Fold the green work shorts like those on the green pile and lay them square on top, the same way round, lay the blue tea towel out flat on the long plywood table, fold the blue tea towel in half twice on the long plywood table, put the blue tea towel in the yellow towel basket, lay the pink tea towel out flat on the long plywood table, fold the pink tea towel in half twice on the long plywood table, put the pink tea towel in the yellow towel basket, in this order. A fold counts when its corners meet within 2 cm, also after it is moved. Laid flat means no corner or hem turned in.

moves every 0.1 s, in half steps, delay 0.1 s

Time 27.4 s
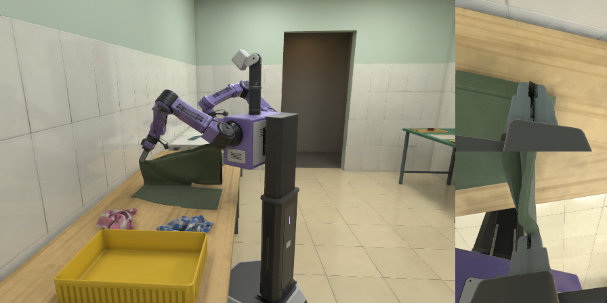C513 R484581650526597499504500600003e524510712 L374609656450587501503501600008e430520587

R513500518500510498500 L514498559500510502500e498512534 B500500521
R513500520500510500500 L516500564500510500500e500512538 B500500522
R514498523500510500500 L515500567500512500500e501512543 B500500523
R514498525500512500500 L517500568500512500500e501512543 B500500524
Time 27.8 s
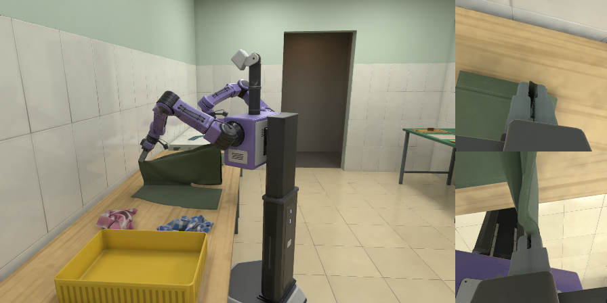C513 R484581649527596500502500600003e521509713 L373609654450586501502500600008e432522586

R514498525500512500500 L516500570500512500500 B500500524
R514498525500512500500 L516500572500512500500 B500500524
R514500525500512500500 L518500574500514500500 B500500525
R516500527500514500500 L517500576502514502500 B500500525
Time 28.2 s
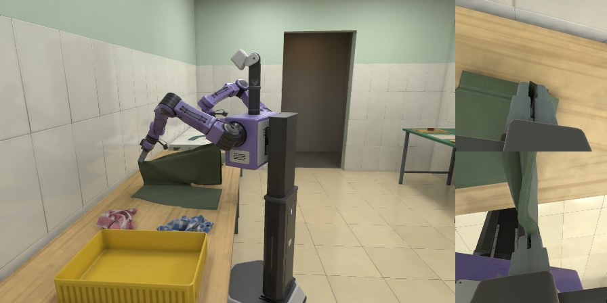C513 R484580649526596500502500600003e518509715 L373609652450587500502501600008e435524585

R516500527500514500500 L517498578502514502500e502518545 B500500525
R516500527500514500500 L517498578500514502500 B500500525
R516500527500514498500 L519500580500514500500 B500500526
R516500527500514498500 L519500580500514500500 B500500526
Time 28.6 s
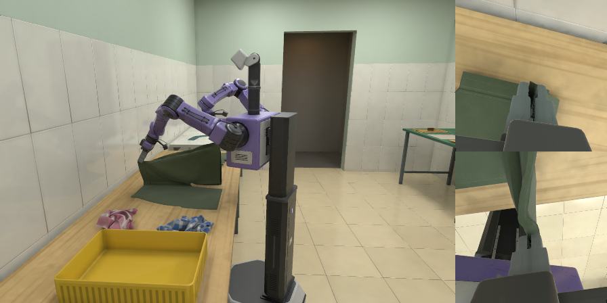C513 R484581649526597500501500600003e514508717 L373609652450586500502501600008e438527585

R516500527500512498500e524504528 L519500580502514500500 B500500525
R516498527500512500500e523504530 L519498580502514500500 B500500524
R518498527500512500500 L519500580502514500500 B500500524
R516498527500514500500 L519500580500512500500e506524548 B500500524
